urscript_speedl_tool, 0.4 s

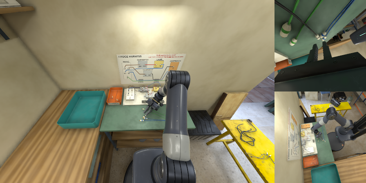R 74 683 421, -61 61 -51, 55 -15 -82, 17. Base. Head 0 45. Camera 728, 0 71 71, 100 0 0

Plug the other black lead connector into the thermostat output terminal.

speedl(in_tool([0.036, -0.005, 0.034, 0.05, 0.00, -0.02]), a=5)
rq_move(215)
set_base([0.000, 0.000, 0.000])
set_head([0.00, 0.00])
